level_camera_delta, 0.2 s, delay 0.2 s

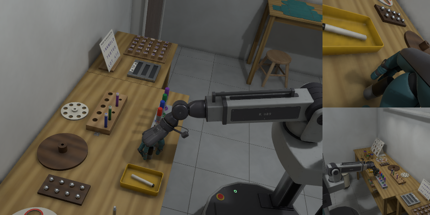R 87 998 925, 0 100 0, -90 0 -44, 46, tips 15 17 122, 24 78 123, 6 77 123, -8 31 78, -18 32 70. Camera 1021, 8 62 78, 99 -13 0

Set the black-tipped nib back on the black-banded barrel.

R500500500500500500476t500514500i500488500m500487500r500500499l500500500
